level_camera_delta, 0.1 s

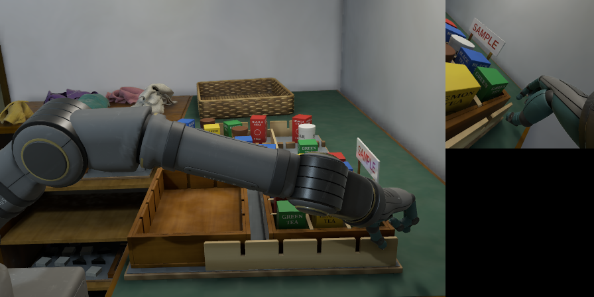R 241 343 607, 26 91 31, 88 -36 32, 20, tips 12 17 104, 13 61 105, 6 37 62. Base. Camera 415, -1 31 95, 100 4 0

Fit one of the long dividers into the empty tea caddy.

R495515501500500500501t500500500i500500500m500500499 B500500500
